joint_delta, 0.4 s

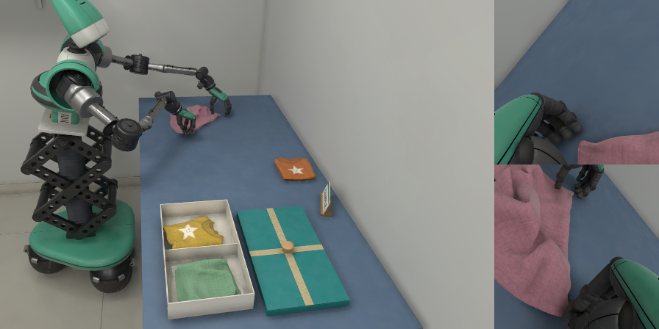R joints 67 46 -70 117 45 -66 42, 498 -63 38, 0 1 -100, 88 47 0, 0, tips 12 45 122, 21 45 124, 3 52 128, -13 47 122, -27 49 109. L joints 74 29 -62 62 60 -57 6, 697 163 17, -3 1 -100, -93 38 3, 50, tips 15 -14 124, 21 -79 125, 4 -80 126, -13 -80 121, -28 -82 109. Torso joints 208. Base. Camera 325 -1895 990, 22 82 -52, 97 -22 7

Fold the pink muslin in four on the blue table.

Rt509533479i498481489m503484491r500500500l500501500 L498500500499499503499501t499500499i501500501m499500500l500500500 B500500500
